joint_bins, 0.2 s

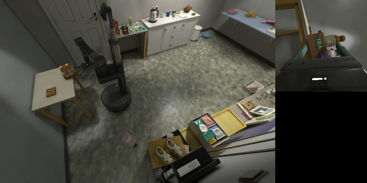R joints 68 85 76 81 106 -69, 390 -278 803, 79 57 22, -15 -16 97, 102. Torso joints 468. Base. Camera 74 1169 1949, -23 -52 -83, -91 41 -1

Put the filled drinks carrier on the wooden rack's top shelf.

134 142 141 164 130 98 236 128 128 128 128
